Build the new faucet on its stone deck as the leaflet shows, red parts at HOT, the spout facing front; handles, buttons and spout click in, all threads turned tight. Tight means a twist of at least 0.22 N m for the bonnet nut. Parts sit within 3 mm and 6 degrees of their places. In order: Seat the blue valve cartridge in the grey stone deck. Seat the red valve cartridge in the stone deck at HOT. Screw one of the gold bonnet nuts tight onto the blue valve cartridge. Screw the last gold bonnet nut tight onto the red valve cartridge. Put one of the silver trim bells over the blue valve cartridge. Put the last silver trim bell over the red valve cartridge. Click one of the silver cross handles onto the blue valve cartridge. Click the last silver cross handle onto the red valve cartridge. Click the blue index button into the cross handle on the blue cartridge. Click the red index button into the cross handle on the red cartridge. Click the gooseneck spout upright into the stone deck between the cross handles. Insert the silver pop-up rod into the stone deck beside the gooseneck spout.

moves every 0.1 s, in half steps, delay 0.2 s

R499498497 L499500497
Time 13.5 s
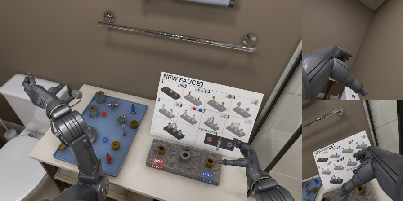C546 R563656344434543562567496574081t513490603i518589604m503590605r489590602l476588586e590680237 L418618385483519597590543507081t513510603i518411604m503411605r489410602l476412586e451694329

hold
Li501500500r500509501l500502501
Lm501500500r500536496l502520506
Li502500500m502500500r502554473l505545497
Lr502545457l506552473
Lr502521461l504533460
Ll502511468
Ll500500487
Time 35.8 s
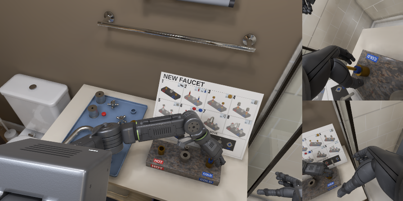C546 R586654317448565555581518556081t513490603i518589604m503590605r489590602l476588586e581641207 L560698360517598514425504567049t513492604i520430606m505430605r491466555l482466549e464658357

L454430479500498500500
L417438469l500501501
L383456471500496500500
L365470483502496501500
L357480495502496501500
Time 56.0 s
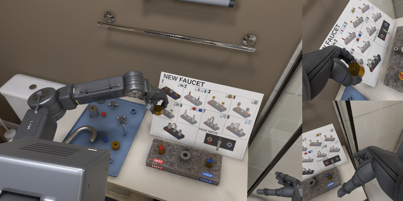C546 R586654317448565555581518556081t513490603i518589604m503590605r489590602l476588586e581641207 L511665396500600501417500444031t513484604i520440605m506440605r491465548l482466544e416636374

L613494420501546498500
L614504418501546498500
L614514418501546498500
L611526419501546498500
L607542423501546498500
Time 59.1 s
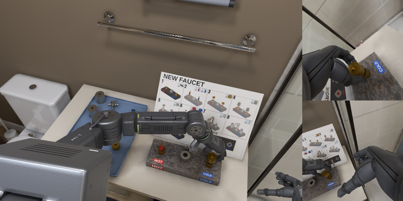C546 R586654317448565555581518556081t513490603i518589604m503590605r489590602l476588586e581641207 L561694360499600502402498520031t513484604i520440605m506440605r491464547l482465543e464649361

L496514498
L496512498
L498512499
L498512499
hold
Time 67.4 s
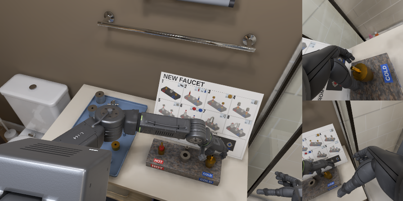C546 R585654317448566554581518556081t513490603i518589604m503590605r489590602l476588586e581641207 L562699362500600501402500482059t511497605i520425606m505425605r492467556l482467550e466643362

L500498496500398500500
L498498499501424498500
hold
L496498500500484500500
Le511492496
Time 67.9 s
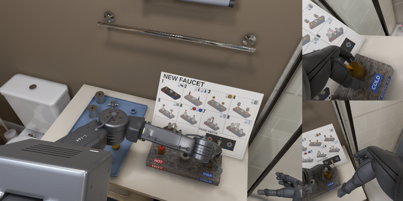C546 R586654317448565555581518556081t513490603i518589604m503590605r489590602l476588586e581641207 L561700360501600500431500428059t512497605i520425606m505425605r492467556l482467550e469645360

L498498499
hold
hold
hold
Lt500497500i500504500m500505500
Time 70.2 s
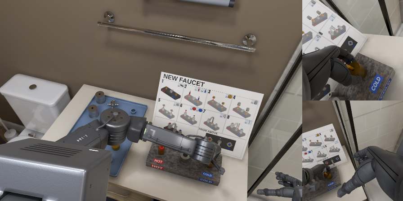C546 R586654317448565555581518556081t513490603i518589604m503590605r489590602l476588586e581641207 L560700360500600500433500425029t512483604i520441605m505442605r492467554l482467549e470644359

Lr500500498l501500498
Lr500500498l500500498
L498498499
Li497524492r500500498l500500498
hold
L498498499500508500500
L498498499502522501500t505461482r500499498l500499499
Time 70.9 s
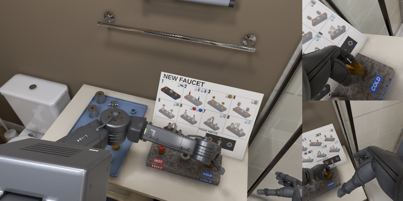C546 R586654317448565555581518556081t513490603i518589604m503590605r489590602l476588586e581641207 L560700360500600500433500425028t512483605i521441605m502443605r492467550l482467545e470644359

L496498498502536501500
L496498498500544500500
L498498499500546500500t503467488i494518494m503517493r500499499l500499499
L498498499500546500500t502468488i494519493
L498498499501546498500t502464485i494521492m503519492
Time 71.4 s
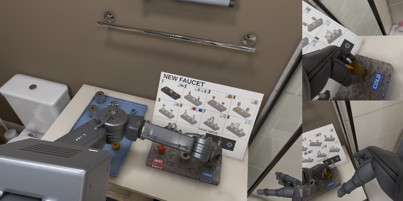C546 R586654317448565555581518556081t513490603i518589604m503590605r489590602l476588586e581641207 L560700360500600500422500437027t514483604i524443605m501443605r492466548l482466544e468644361

L498498499501548498500t502461482i495523490m502520490r499499499
L499498497498548499500
L497498497498548499500i495523491r499499500e492490507
L498498495500548500500t500460482m499520491r500499500
L498498495500548500500
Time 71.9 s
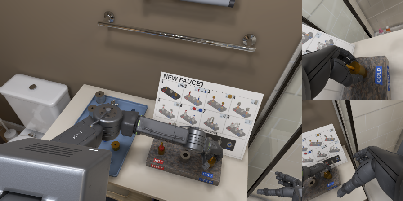C546 R586654317448565555581518556081t513490603i518589604m503590605r489590602l476588586e581641207 L561700360500600501406500466028t516484604i523443605m505443606r491465547l482465543e464643363

L497498497500542500500
L496498498500532500500t498461482m502520490
L496498498500524500500
L496498498500518500500t494461482m504519490
L496498498500518500500
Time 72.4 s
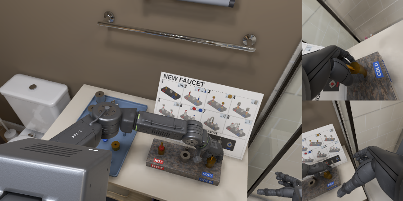C546 R586654317448565555581518556081t513490603i518589604m503590605r489590602l476588586e581641207 L561700360500600500400500496027t519483604i519442605m501445605r492464547l482465543e464642364

L497498497500518500500t492461482
L495498496500518500500t492460482m499519491
L495498498500516500500t492460482i498521492m496517493
L495498498500516500500
L494498499500518500500t492460482m498518492
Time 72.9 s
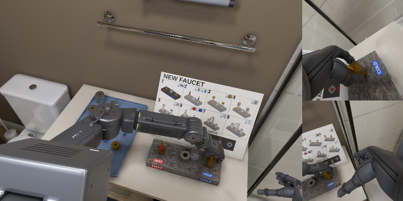C546 R586654317448565555581518556081t513490603i518589604m503590605r489590602l476588586e581641206 L561700360500600500400500508029t519484604i519443605m509443605r492464547l482465543e464643363

L496498500500518500500t492460482m499519491
L496498500500518500500
L496498500500518500500
L495498502500518500500t490460482m498519492
L495498502500518500500
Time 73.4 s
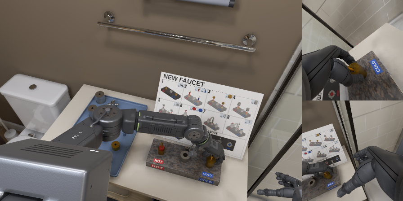C546 R586654317448565555581518556081t513490603i518589604m503590605r489590602l476588586e581641207 L561700359501600500402500519028t518484604i518443605m507442605r492464547l482465543e464644363

L495498502502518501500
L495498502502518501500
L495498502500518500500
L495498502500518500500
L495498502500518500500
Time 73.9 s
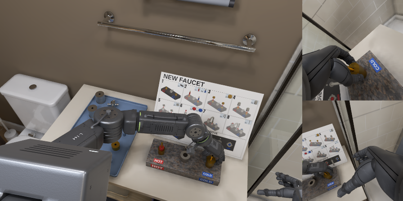C546 R586654317448565555581518556081t513490603i518589604m503590605r489590602l476588586e581641207 L561700359500600500404500529028t518484604i518443605m506442606r492464547l482465543e466645362

L495498502500520500500
L496498498500500500500
hold
L496498500
hold
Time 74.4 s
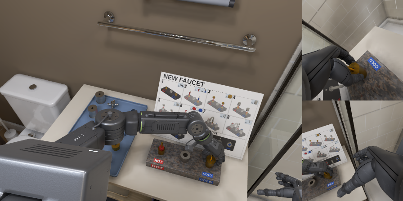C546 R586654317448565555581518556081t513490603i518589604m503590605r489590602l476588586e581641207 L561700359501600500408501538028t519484604i518443605m506443606r492464547l482465543e467646361

hold
Lt492461483i499520493
Lt495480495i500510498m500509497
Lt500501500i499500500m500500501
Li500499500m500499500
Lt498502500i500499500m500498500
L496498498i500498499m500498499
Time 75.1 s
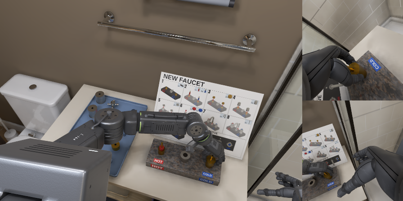C546 R586654317448565555581518556081t513490603i518589604m503590605r489590602l476588586e581641207 L561700359501600500406501534030t519484604i519442606m506442606r492464547l482465543e466646361

Lt499503500i500497500m500497500
Lt497506499i500491499m500492499r500502502l500500502
Lt496510500i501487500m499488499r500502505l500501503
Lt496512500i501484500m499485499r500500504l501503504
Lt497510500m499488500r500500503l500502504
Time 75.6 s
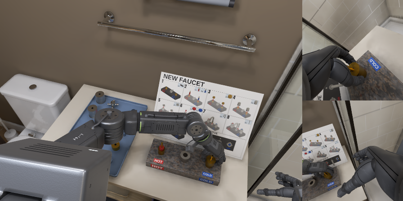C546 R586654317448565555581518556081t513490603i518589604m503590605r489590602l476588586e581641207 L561700359501600500406500535039t517489604i518437605m506437606r492464547l482465543e466646361

Lt498505500l500500503
Lr500500502l500500502
Lr500500502
Ll500500501
Lr500500502
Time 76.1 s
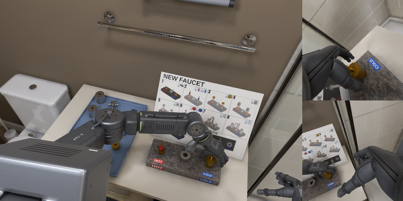C546 R586654317448565555581518556081t513490603i518589604m503590605r489590602l476588586e581641207 L561699359501600500406500535067t513501604i519421605m505421605r492465553l482467549e466646361

hold
L496496500l501500501
Lr500501501
hold
L498496499
L498478499
L497450497
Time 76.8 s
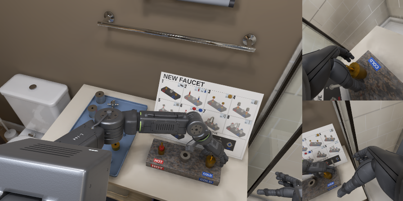C546 R586654317448565555581518556081t513490603i518589604m503590605r489590602l476588586e581641207 L561699360501600500406500535067t513501604i519421605m505421605r492466556l482467550e466646361

L474432488500498500500
L440434473500496500500
L403446471500494500500e404468553
L377462480500494500500e382474552
L366472496498494499500e370478544
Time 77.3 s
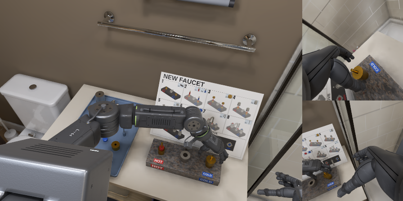C546 R586654317448565555581518556081t513490603i518589604m503590605r489590602l476588586e581641207 L556689357501600501406500534067t513501604i519421605m505421605r492466556l482467550e462642365

L361482507497494501500
L361488516497492501500
L361492521499492502500
L361496525499494502500
L361500529499494502500
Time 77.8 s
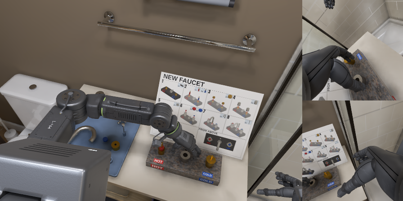C546 R586654317448565555581518556081t513490603i518589604m503590605r489590602l476588586e581641207 L529684358502600501404501529067t513501604i519421605m505421605r492466556l482467550e436637374

L362504532499494502500
L363508535499492502500e372486473
L366512538499492502500
L367516541499492502500
L370522544499494502500
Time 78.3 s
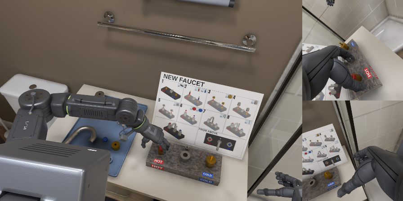C546 R585654317448565555581518556081t513490603i518589604m503590605r489590602l476588586e581641207 L502685365501600501403501524067t513501604i519421605m505421605r492466556l482467550e408636373

L371526547499494502500
L377534554499494502500
L383544559499492502500
L399558562499492502500
L418572564499492502500
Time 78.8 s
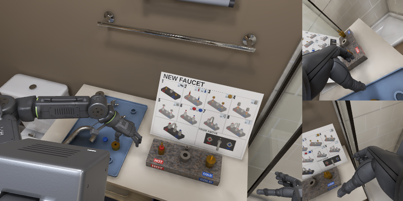C546 R585654317448565555581518556081t513490603i518589604m503590605r489590602l476588586e581641207 L476690375501600500402501519067t513501604i519421605m505421605r492466556l482467550e385634363

L447578555
L471574540502496501500
L490556522502498501500
hold
L499512502
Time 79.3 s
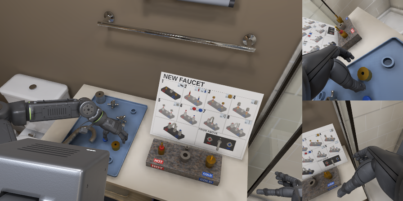C546 R585654317448566555581518556081t513490603i518589604m503590605r489590602l476588586e581641207 L463705387501600500401501515067t513501604i519421605m505421605r492466556l482467550e379635359

hold
hold
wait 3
L501496498
hold
hold
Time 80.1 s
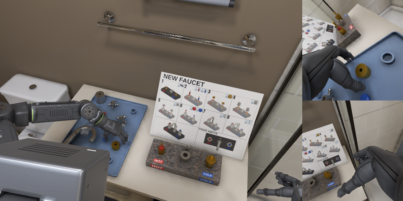C546 R585654317448566555581518556081t513490603i518589604m503590605r489590602l476588586e581641207 L463707388500600500401500515067t513501604i519421605m505421605r492466556l482467550e380637359

hold
L499500497t500498500
L500500491500498500500t500494500i500506500m500506500
L499502487500496500500t500494500i500511500m500511500
L499512488t500494500m500506500e498496499
L497526492500496500500t500494500i500504500m500505500e508500506
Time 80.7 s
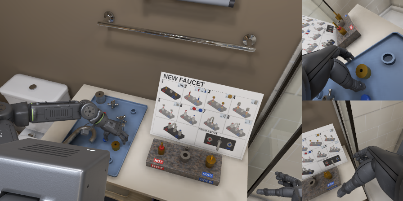C546 R585654317448565555581518556081t513490603i518589604m503590605r489590602l476588586e581641207 L463707388500600500401500515064t513499604i519422605m505422605r492466556l482467550e380637359

L497532497t500496500m500501500e510506507
L499532497t500491500i500503500m500505499r500500498l500500499
L499524497500500500500t500498500i500501500m500501500r500499500l500500499
L499516497t500492500i500505500m500504500r500500499
Lt500502500i500499500m500499500r500500501l500500501
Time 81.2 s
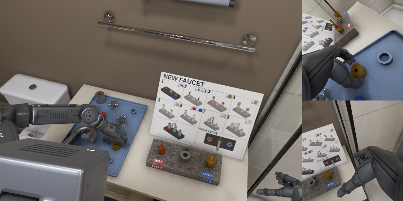C546 R585654317448565555581518556081t513490603i518589604m503590605r489590602l476588586e581641207 L463712386500600500401500512047t513490604i519431606m505431605r492466555l482467550e381637360

hold
Lt500504500
hold
hold
Lt500497500i500503500m500502500
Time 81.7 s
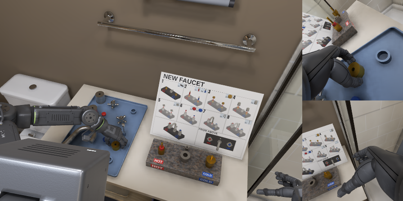C546 R585654317448565555581518556081t513490603i518589604m503590605r489590602l476588586e581641207 L463714386500600500401500512046t513490604i519432606m505431605r492466556l482467550e381638360

Lt500494500i500505500m500505500
hold
Lt500495500i500505500m500505500
Lt500501500i500505500m500504500
Li500506500m500504500
Li501500500m500504500
Li500499500m500504500
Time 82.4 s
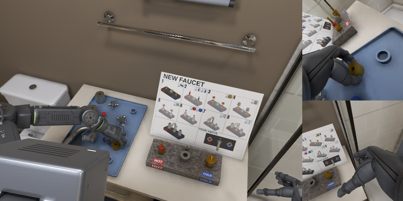C546 R585654317448565555581518556081t513490603i518589604m503590605r489590602l476588586e581641207 L463714386500600500401500512035t513485605i520438606m505437605r492466556l482467550e381638360

Lm500504500
Lt500495500i500504500m500501500l500500499
Lt501490499i500507499m500502499r500500498l500500498
Lm500502499
L500494500t500491499m500504499r500500497l501500498
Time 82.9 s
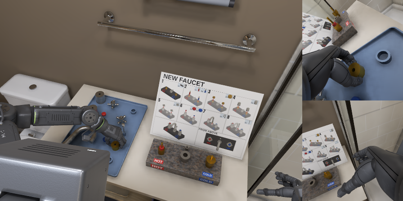C546 R585654317448565555581518556081t513490603i518589604m503590605r489590602l476588586e581641207 L463714386500600500401500512034t513487605i520440606m505441605r492466556l482467550e381638360

L501470498500498500500t500489498i499506498m500505498l501500498
L501440498500494500500t501487498i499507498r500500498
L503406497500490500500m500505498r500500498l500500498
L509384495500486500500r500500498l500500498
L519372493500484500500t501485497i499508498m500506498r500500498
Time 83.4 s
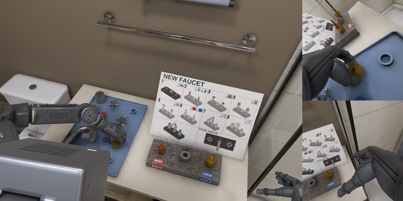C546 R585654317448565554581518556081t513490603i518589604m503590605r489590602l476588586e581641207 L463709386500600500401500511031t512485605i520441605m505441605r492466552l483467547e380637359

L528372491500482500500t502483496m500507498r500500498l500500498
L540374490500482500500t502482496i499509498r500500498
L554380487498482499500l500499498
L571390484498482499500r500499498
L586404480500482500500e559484544
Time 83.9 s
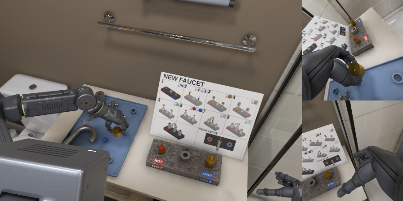C546 R585654317448566555581518556081t513490603i518589604m503590605r489590602l476588586e581641207 L469683385500600500400500499031t513485604i520441605m505441605r492467549l482467544e377630358

L601426476500482500500e579486553
L614446472501482498500e595488556
L621476469501482498500r499499500l500499499e602494555
L623502470501482498500e609506550
L618536472501482498500e609520541
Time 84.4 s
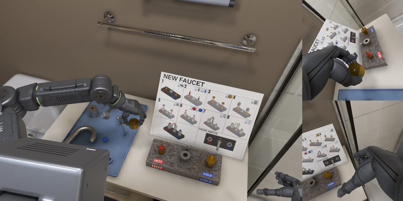C546 R585654317448566555581518556081t513490603i518589604m503590605r489590602l476588586e581641207 L488666380500600500401500486031t513485604i521441605m505441605r492466548l482466543e389627366

L606562475501482498500e607528531
L582586480501482498500r500499499
L558600484501482498500
L530598492
L511584494
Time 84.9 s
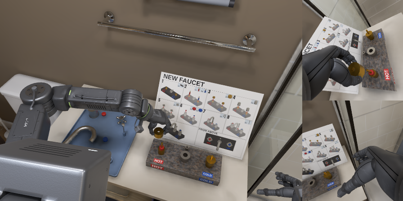C546 R586654317448565555581518556081t513490603i518589604m503590605r489590602l476588586e581641207 L510676375500600500404500473031t513484604i521441605m505441605r491464547l482465542e411631374

L499554497
hold
L496508498t502489498i498507499m500505499
hold
hold
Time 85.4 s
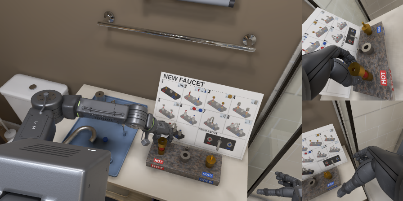C546 R585654317448565555581518556081t513490603i518589604m503590605r489590602l476588586e581641207 L513689374500600500405500469031t513485604i521441605m505441605r491464547l482465542e416638374

Lt501488498m500505498
hold
hold
L496498500
hold
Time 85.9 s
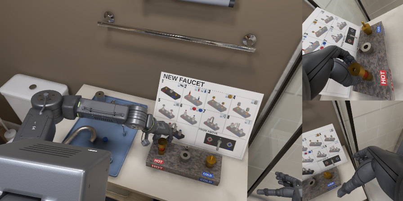C546 R586654317448565555581518556081t513490603i518589604m503590605r489590602l476588586e581641207 L513689374500600500405501469031t514485604i520441606m505441605r491464547l482465542e416638374

hold
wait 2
L498500499496500498500t499488498
hold
L497504501
L497508501498500499500
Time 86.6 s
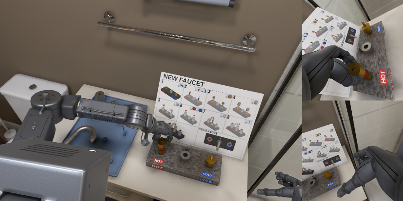C546 R586654317448565555581518556081t513490603i518589604m503590605r489590602l476588586e581641207 L513689375500600500405501469031t513485604i520441606m505441605r491464547l482465542e415638374

L498512499
L498514499
L498512499
L498512499
L496514498
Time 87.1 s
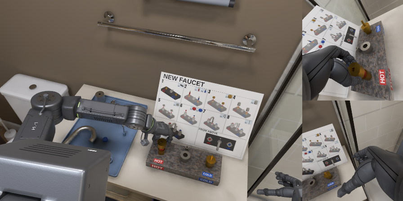C546 R586654317448565555581518556081t513490603i518589604m503590605r489590602l476588586e581641207 L513691375501600498405500469031t512485604i520441606m505441605r491464547l482465542e415639374

L497514497
L497514497t502488498i500507498
L498514499
L498514499
L498514499
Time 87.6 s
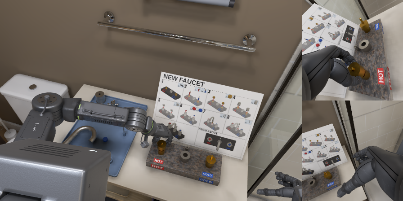C546 R586654317448565555581518556081t513490603i518589604m503590605r489590602l476588586e581641207 L513694375501600498405500469031t512485604i520441606m505441605r491464547l482465542e415641373

L498514499
L498514499
L498514499
L498510499
hold
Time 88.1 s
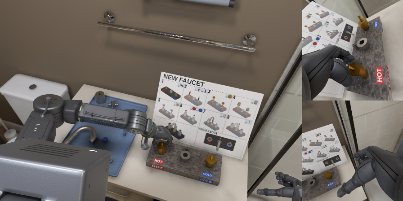C546 R586654317448565555581518556081t513490603i518589604m503590605r489590602l476588586e581641207 L513698375501600498405500469031t513485604i520441605m505441605r491464547l482465542e416643373

L498498499t502486498
Lt502485497i498508498m500506499
hold
hold
hold
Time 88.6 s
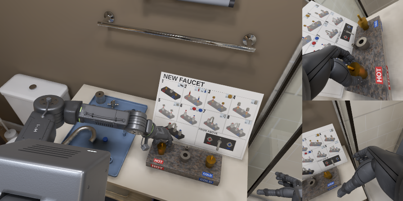C546 R586654317448565555581518556081t513490603i518589604m503590605r489590602l476588586e581641207 L513698375501600498405500469031t513485604i520441605m505441605r491464547l482465542e416643373

hold
L498504499502498501500t502488498i500506499m500505499
L500508500504498502500t501495500i500502500m500502500
L505508502t500501500i500499500m500499500
L511508505502500501500t500501500
L522504519t500501500i500498500m500498500
L530500531t500500499i500497500m500497500
